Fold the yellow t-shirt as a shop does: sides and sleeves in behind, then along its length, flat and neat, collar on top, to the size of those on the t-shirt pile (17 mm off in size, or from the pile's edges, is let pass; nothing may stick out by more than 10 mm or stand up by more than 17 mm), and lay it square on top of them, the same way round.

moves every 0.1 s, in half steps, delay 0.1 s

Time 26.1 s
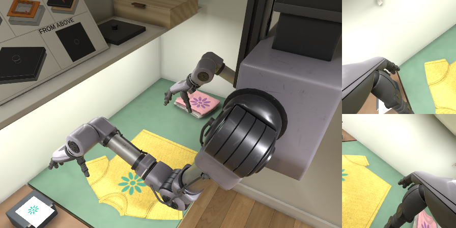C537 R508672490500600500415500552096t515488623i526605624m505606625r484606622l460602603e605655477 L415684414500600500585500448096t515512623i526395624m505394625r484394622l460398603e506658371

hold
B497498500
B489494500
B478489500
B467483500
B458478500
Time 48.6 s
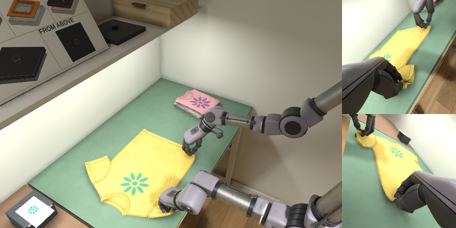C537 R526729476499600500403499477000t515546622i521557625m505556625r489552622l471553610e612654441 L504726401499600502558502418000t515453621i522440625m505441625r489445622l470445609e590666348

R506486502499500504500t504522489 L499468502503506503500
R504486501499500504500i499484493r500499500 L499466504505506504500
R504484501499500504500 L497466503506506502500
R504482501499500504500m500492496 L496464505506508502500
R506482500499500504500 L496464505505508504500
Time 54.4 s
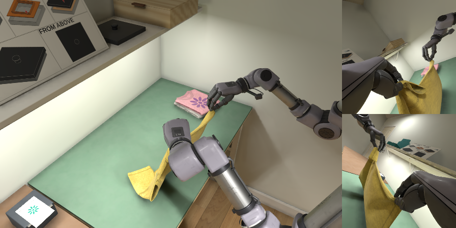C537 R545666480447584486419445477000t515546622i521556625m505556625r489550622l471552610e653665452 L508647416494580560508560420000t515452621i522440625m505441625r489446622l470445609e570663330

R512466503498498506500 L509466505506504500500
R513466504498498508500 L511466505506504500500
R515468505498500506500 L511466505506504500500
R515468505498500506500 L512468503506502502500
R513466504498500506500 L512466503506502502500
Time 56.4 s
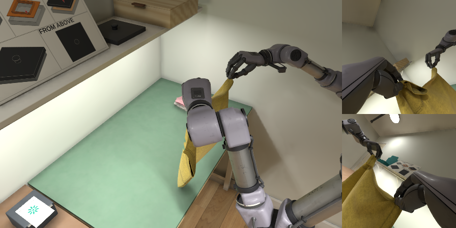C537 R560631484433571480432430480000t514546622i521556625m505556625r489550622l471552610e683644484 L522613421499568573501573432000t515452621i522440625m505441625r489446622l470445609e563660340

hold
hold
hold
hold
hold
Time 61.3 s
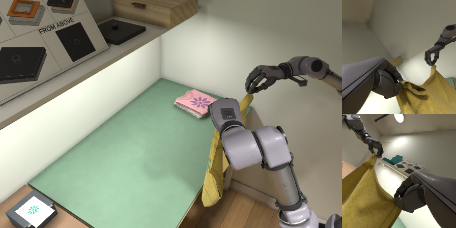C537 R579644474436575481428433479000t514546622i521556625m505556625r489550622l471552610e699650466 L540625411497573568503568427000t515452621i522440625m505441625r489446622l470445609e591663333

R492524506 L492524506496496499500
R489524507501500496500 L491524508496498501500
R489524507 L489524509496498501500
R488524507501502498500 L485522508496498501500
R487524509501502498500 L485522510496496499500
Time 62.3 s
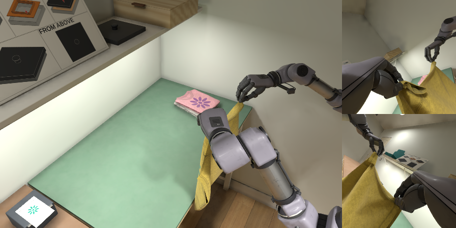C537 R572656478440578483425437479000t514546622i521556625m505556625r489550622l471552610e689656459 L533637415494578562507563422000t515452621i522440625m505441625r489446622l470445609e594663339

R484516512501500496500 L482516511
R484514512 L481514515498498499500
R480512511 L477512514496498501500
R482510511501500498500 L478510512498496501500
R481510513503500497500 L479512515498496499500
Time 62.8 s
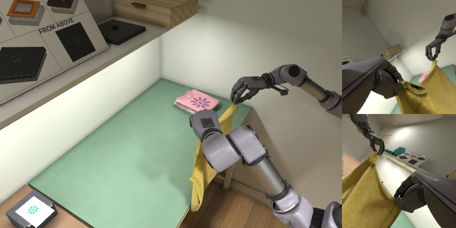C537 R567661482441579483424439479000t514546622i521556625m505556625r489550622l471552610e680658458 L527642419492580560509561421000t515452621i522440625m505441625r489446622l470445609e592661343

R481510513 L479510515
R480510513501500498500 L475510515498498499500
R478510512501500498500 L475510513
R479508515501502496500 L476508516498496501500
R479508515 L475508515
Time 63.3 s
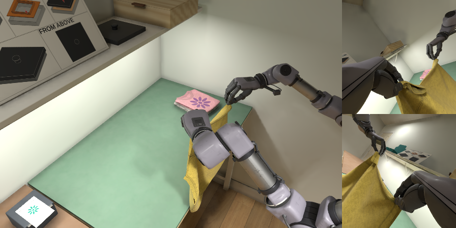C537 R562663485443580484423441478000t514546622i521556625m505556625r489550622l471552610e674658457 L521644423492580559511560421000t515452621i522440625m505441625r489446622l470445609e589660346

R479506515501500498500 L475508515
R480508513501500498500 L475508515498498499500
R478508512501500498500 L474508517498496499500
R477508514501500498500 L474508517
R479506515501500498500 L475508515
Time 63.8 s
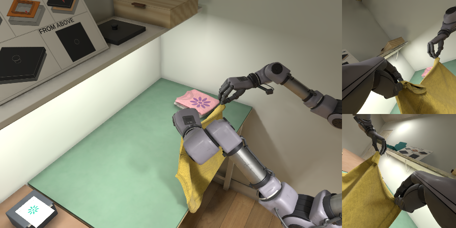C537 R557665488445582484421442478000t515546622i521556625m505556625r489550622l471552610e666658458 L514647427490581557513558420000t515452621i522440625m505441625r489446622l470445609e585657349

R480506513501500498500 L477508514498498499500
R480508513 L476508516
R480506513501500498500 L476508516498498501500
R480506513 L476506516
R480506513502500499500 L477508514498496499500
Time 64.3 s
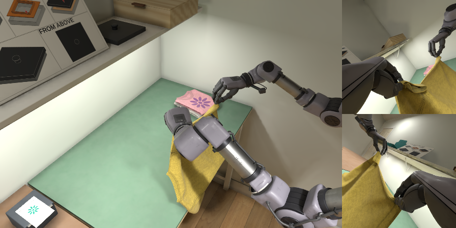C537 R550667492446583484420444478000t515546622i521556625m505556625r489550622l471552610e657655459 L507649432489582556515557419000t515452621i522440625m505441625r489446622l470445609e580653353

R480508513503502497500 L477508514
R480508513 L477510514
R480506513 L475506515498498499500
R480506513501500498500 L475508515
R480506513 L476506516
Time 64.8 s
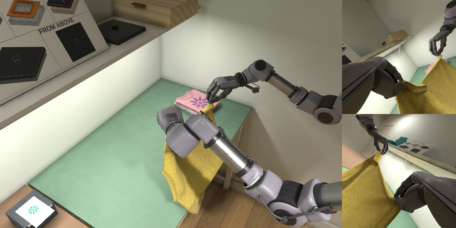C537 R545669496447584486419445478000t515546622i521556625m505556625r489550622l471552610e651653459 L501652435489583555517556419000t515452621i522440625m505441625r489446622l470445609e577650355

R480506511 L477508514498498501500
R481506513501502498500 L477506514
R479506515 L476508516498498499500
R480506513 L477506514
R480506513501500498500 L477508514498498499500
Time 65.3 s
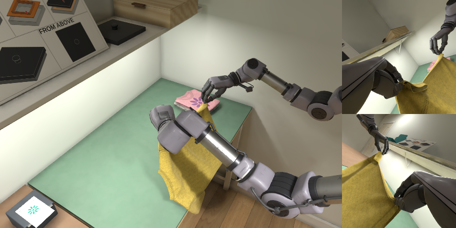C537 R540671499449585486418447478000t515546622i521556625m505556625r489550622l471552610e644649461 L495654439489584553518554418000t515452621i522440625m505441625r489446622l470445609e572645358

R481504513 L477508514
R482504511501502498500 L477506514500498500500
R483504509 L480504513499498502500
R486504506 L485504510498498501500
R489502507 L487504509
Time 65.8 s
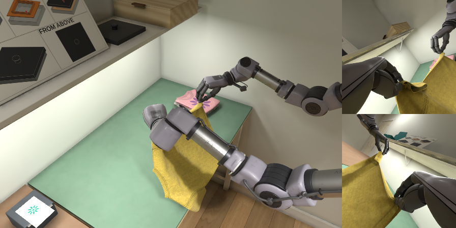C537 R535673502450585487417448478000t515546622i521556625m505556625r489550622l471552610e638645462 L489656443488584552519554418000t515452621i522440625m505441625r489446622l470445609e567640361

R494502507 L492502506
R495502503 L495502503
hold
R500500500
hold
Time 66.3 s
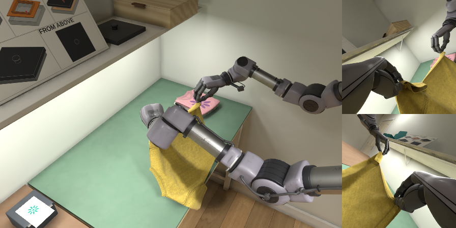C537 R533673503450585487417448478000t515546622i521556625m505556625r489550622l471552610e636643463 L487656444488585551519553417000t515452621i522440625m505441625r489446622l470445609e566638362

hold
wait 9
L501498498 B501500500
R502500499 L503498497 B502500500
R503500497 L503500497 B503499500
R506500495 L504500495 B503499500
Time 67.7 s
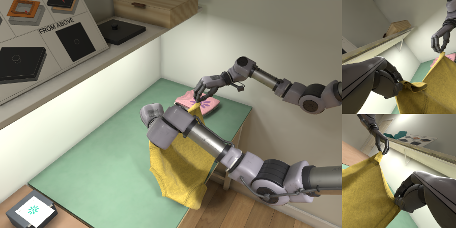C537 R533673503450585487417448478000t515546622i521556625m505556625r489550622l471552610e636644463 L486656444487585551519553417000t515452621i522440625m505441625r489446622l470445609e566639362

R506500493 L506500495 B504499500
R507500492 L507500492 B505499500
R507498492 L509500492 B505499500
R509500492 L509500492 B506499500
R511500491 L512502489 B507498500
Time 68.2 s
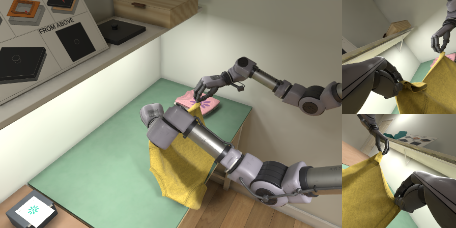C537 R533673503450585487417448478000t515546622i521556625m505556625r489550622l471552610e637646464 L487656444487585551519553417000t515452621i522440625m505441625r489446622l470445609e566641362

R512500489 L512500489 B508498500
R514500488 L512498489 B509498500
R515500486 L513500485 B510498500
R515500486 L513500485 B510498500
R515500486 L515500486 B510497500
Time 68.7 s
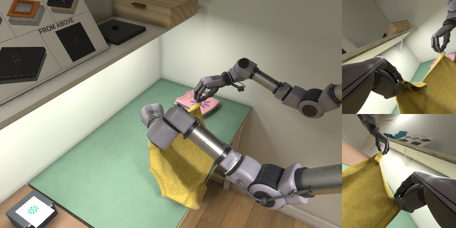C537 R533673503450585487417448478000t515546622i521556625m505556625r489550622l471552610e638650464 L486656444487585551519553417000t515452621i522440625m505441625r489446622l470445609e565644363

R518502482 L518500482 B512497500
R515498484 L517500484 B512497501
R516500482 L517500484 B513497501
R518500480 L520500481 B513497500
R520500481 L521500479 B514497500
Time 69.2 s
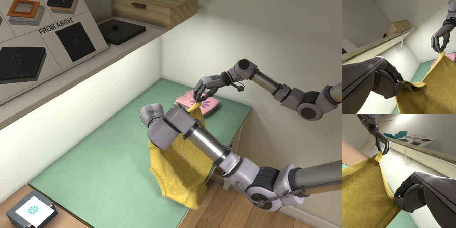C537 R533673503450586487417448478000t515546622i521556625m505556625r489550622l471552610e638654466 L486656444487585551520553417000t515452621i522440625m505441625r489446622l470445609e565649365

R521500479 L521500479 B514497500
R521500479 L518500480 B514497500
R523500478 L521500477 B515497500
R523500480 L523500478 B516496500
R521500479 L523500480 B516496500
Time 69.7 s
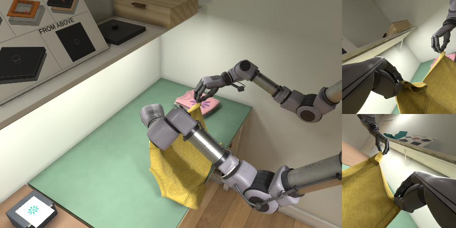C537 R533673503450585487417448478000t515546622i521556625m505556625r489550622l471552610e639658468 L486656444487585551520553417000t515452621i522440625m505441625r489446622l470445609e564654366

R523500478 L523500478 B516496500
R524500476 L522500475 B516496500
R524500474 L524500476 B517496500
R524500476 L525500478 B517496501
R523500478 L524500476 B517497501
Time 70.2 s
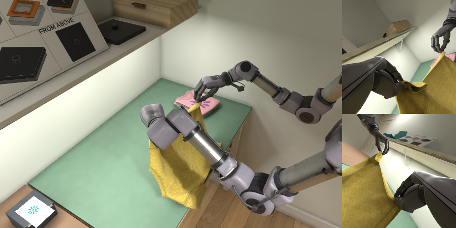C537 R533673503450585487417448478000t515546622i521556625m505556625r489550622l471552610e640662470 L486656444487585551520553418000t515452621i522440625m505441625r489446622l470445609e563659368

R524502476 L524500474 B517497500
R526502474 L524500474 B517496500
R524498476 L525500478 B517496500
R524500476 L526500476 B517496500
R524500474 L524500476 B517496500
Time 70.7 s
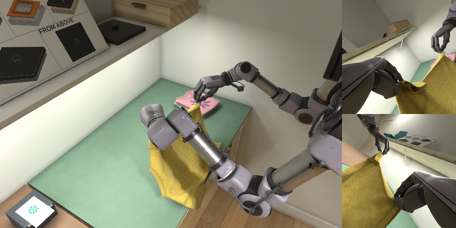C537 R533673503450585487417448478000t515546622i521556625m505556625r489550622l471552610e641664472 L487656444487585551520553418000t515452621i522440625m505441625r489446622l470445609e562661368

R524500476 L524500476 B517496500
R525500478 L524500476 B517496500
R524500476 L524500476 B517496500
R524500476 L523500478 B516496500
R523500478 L523500478 B516496500
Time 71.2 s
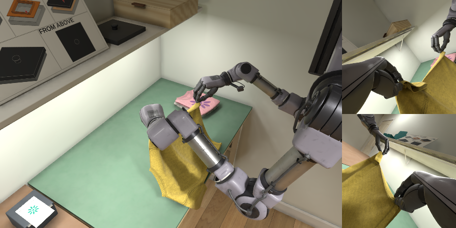C537 R533673503450585487417448478000t515546622i521556625m505556625r489550622l471552610e641665473 L486656444487585551520553418000t515452621i522440625m505441625r489446622l470445609e560664368

R523500478 L523500478 B516497501
R521500477 L521500477 B516497501
R521500477 L521500477 B515497500
R521500479 L523500480 B514496500
R521500479 L522500482 B514496500
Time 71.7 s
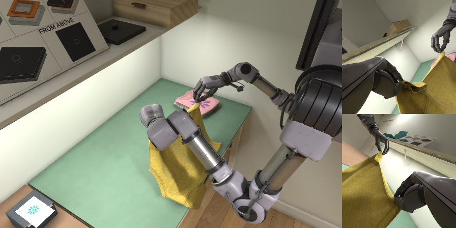C537 R532673503450585487417448478000t515546622i521556625m505556625r489550622l471552610e641666474 L486656443487585551520553418000t515452621i522440625m505441625r489446622l470445609e558666366

R520500481 L520500481 B514497500
R518500482 L518500480 B513497500
R518500482 L516500482 B512497500
R518500482 L518500482 B512497500
R517500484 L517500484 B512498500
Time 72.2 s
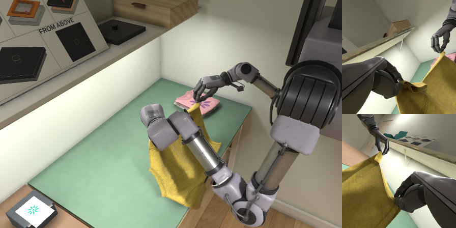C537 R533673503450585487417448478000t515546622i521556625m505556625r489550622l471552610e642666475 L486656444487585551520553418000t515452621i522440625m505441625r489446622l470445609e557667364

R515500484 L515500484 B511498500
R515502486 L515500486 B510498500
R515500486 L514500488 B509497500
R512500487 L512500489 B509498500
R512500489 L512500489 B509498501
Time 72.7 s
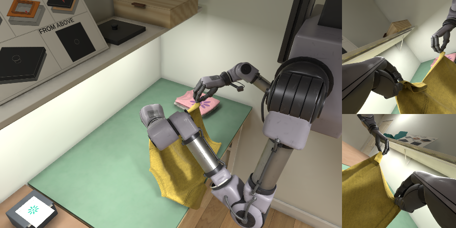C537 R533673503450585487417448478000t515546622i521556625m505556625r489550622l471552610e642666475 L486656444487585551520553418000t515452621i522440625m505441625r489446622l470445609e556666361

R509500490 L510500488 B507498501
R509500490 L509500490 B506498500
R509500492 L509500492 B506499499
R506500493 L506500493 B505499500
R506500495 L506500495 B504499500
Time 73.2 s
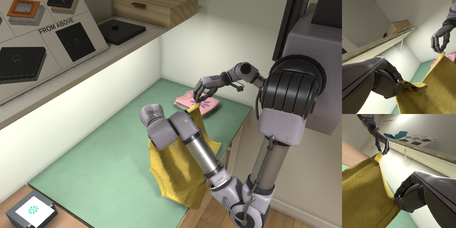C537 R532673503450585487417448478000t515546622i521556625m505556625r489550622l471552610e641666475 L486656444487585551520553418000t515452621i522440625m505441625r489446622l470445609e555666359

R507500496 L506500495 B503499500
R503500497 L503500497 B503500500
R501500498 L501500498
L501500498
R502500499 L502500499
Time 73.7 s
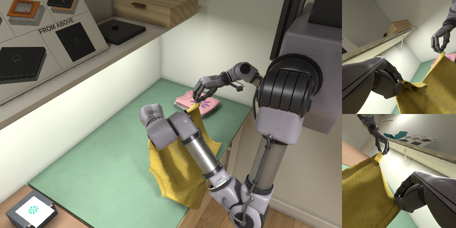C537 R532673503450585487417448478000t515546622i521556625m505556625r489550622l471552610e641665475 L486656443487585551520553418000t515452621i522440625m505441625r489446622l470445609e554665358

hold
hold
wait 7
R498500501 L498500501
R497502503 L495502503
R494506505 L493506504
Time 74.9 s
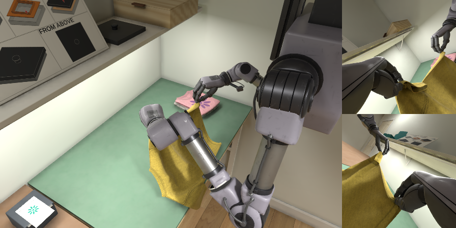C537 R532673503450585487417448478000t515546622i521556625m505556625r489550622l471552610e641666475 L486656444487585551520553418000t515452621i522440625m505441625r489446622l470445609e554665358

R492508506 L489508507
R485508508501500498500 L485510510498498499500
R483512509 L480512513
R482514511 L477516514498498499500
R481516513501500498500 L477518514
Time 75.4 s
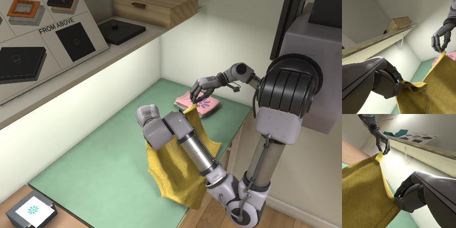C537 R528677505451586487417449478000t515546622i521556625m505556625r489550622l471552610e637666476 L481660446487585550521552417000t515452621i522440625m505441625r489446622l470445609e553666364

R479516515 L475518515498498499500
R479518515 L474518517
R480516513501502498500 L475518515498498499500
R480516513 L476518516
R480516513501500498500 L475518513498498499500
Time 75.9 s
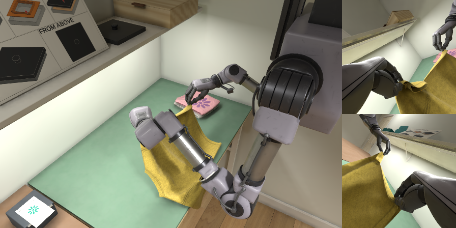C537 R523681508452587487416450478000t515546622i521556625m505556625r489550622l471552610e632667477 L475664450487586549522551417000t515452621i522440625m505441625r489446622l470445609e550667370

R481518513501500498500 L477518514
R480516513501500498500 L476518516498498499500
R480516511501500498500 L477520514
R480516513 L477520514498498501500
R480518511501502498500 L477520514498496501500
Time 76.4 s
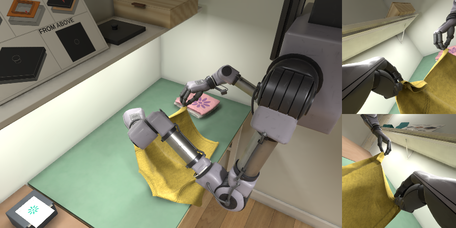C537 R518685512454588488415452478000t515546622i521556625m505556625r489550622l471552610e625668479 L469670454487587548524549416000t515452621i522440625m505441625r489446622l470445609e547666376

R480518513 L477520514
R480518513501500496500 L477520514498498499500
R481518513 L477520514
R481518513 L477520514498498499500
R480518511501502498500 L477522514498498499500
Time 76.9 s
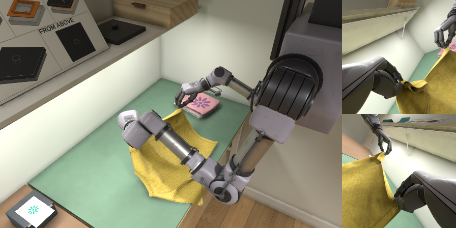C537 R512691515455589488414454478000t515546622i521556625m505556625r489550622l471552610e618667481 L462676458486588545526548416000t515452621i522440625m505441625r489446622l470445609e543665382

R480518511 L477520514498498499500
R480518513502500499500 L477520514498498499500
R480518513502500499500 L480522513498498499500
R480518511501502496500 L480522513498498499500
R480518511 L478522512496498499500
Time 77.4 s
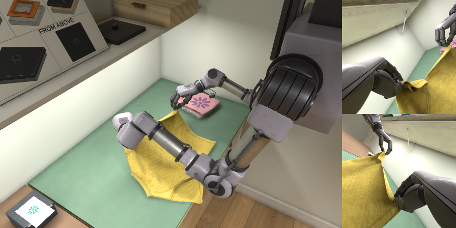C537 R507696518457590489413456478000t515546622i521556625m505556625r489550622l471552610e613667483 L456681462486589544527546416000t515452621i522440625m505441625r489446622l470445609e540664386

R480520513 L477520514
R481518513501500498500 L477522514498498501500
R482518511 L480522513498496501500
R480520511501502498500 L480524513
R481520513501502496500 L479524515498498499500
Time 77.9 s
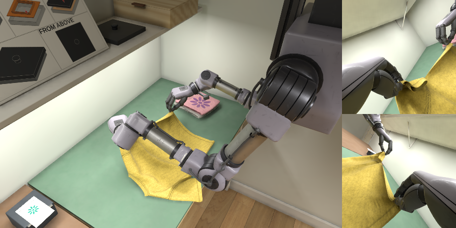C537 R502701521459590490412457478000t515546622i521556625m505556625r489550622l471552610e607666485 L451688465486590541529544415000t515452621i522440625m505441625r489446622l470445609e536662390

R482518511 L480522513
R482518511501500498500 L480522513498498499500
R483520509501500498500 L480524511496498499500
R480520511 L480524513
R483518509501500498500 L480524513498498499500
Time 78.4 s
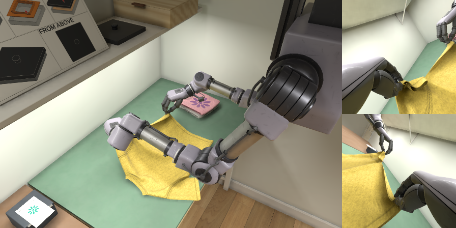C537 R497706525461591490411459479000t515546622i521556625m505556625r489550622l471552610e601664488 L445694469486591539531542414000t515452621i522440625m505441625r489446622l470445609e531660394

R483520509501500496500 L480524511
R482520511 L482524511498498499500
R485520510501500498500 L482524511498496499500
R485520510501500496500 L482524511
R485520510 L482524511498498501500
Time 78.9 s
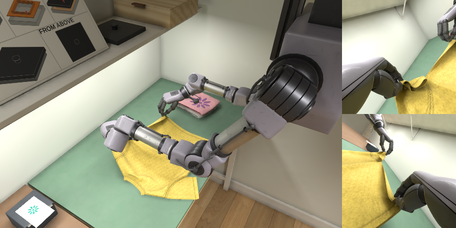C537 R493712527463592491410462478000t515546622i521556625m505556625r489550622l471552610e595662491 L440701472486592538533540415000t515452621i522440625m505441625r489446622l470445609e525656398

R483520509502500499500 L480524511498498501500
R484520512 L482526511498498499500
R485520510501500496500 L483526509498498499500
R485518510 L483524509498498499500
R488518507 L485522510498498499500
